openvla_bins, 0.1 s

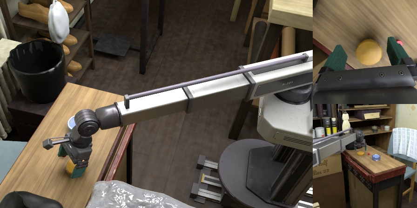R -289 199 1142, -40 77 49, -58 -63 52, 90. Base. Camera 1796, 6 -67 -74

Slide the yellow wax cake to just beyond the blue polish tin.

127 133 134 128 128 128 244 128 128 128
